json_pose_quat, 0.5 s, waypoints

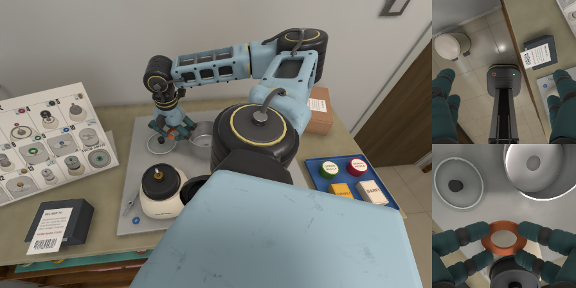R 311 -466 154, 1 -4 -100, -99 11 -1, 26, tips 19 -21 109, 19 21 108, -19 20 109, -19 -20 109. L 577 1 380, 0 0 -100, 0 -100 0, 112, tips 19 66 131, 19 -66 131, -19 -66 131, -19 66 131. Base. Head -75 51. Camera 73 -77 651, 16 -61 -78, -97 -26 0
{"right": {"position": [0.311, -0.466, 0.154], "rotation": [0.008, 0.667, -0.745, 0.017], "gripper": 0.026, "thumb": [0.019, -0.021, 0.109], "index": [0.019, 0.021, 0.108], "middle": [-0.019, 0.020, 0.109], "ring": [-0.019, -0.020, 0.109]}, "left": {"position": [0.577, 0.001, 0.380], "rotation": [0.001, -1.000, 0.000, 0.002], "gripper": 0.112, "thumb": [0.019, 0.066, 0.131], "index": [0.019, -0.066, 0.131], "middle": [-0.019, -0.066, 0.131], "ring": [-0.019, 0.066, 0.131]}, "base": [0.000, 0.000, 0.000], "head": [-1.309, 0.886]}

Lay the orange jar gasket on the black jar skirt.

{"right": {"position": [0.305, -0.329, 0.181], "rotation": [0.005, 0.593, -0.805, 0.017], "gripper": 0.023, "thumb": [0.019, -0.020, 0.108], "index": [0.019, 0.020, 0.108], "middle": [-0.019, 0.019, 0.108], "ring": [-0.019, -0.019, 0.109]}, "head": [-1.307, 0.885]}
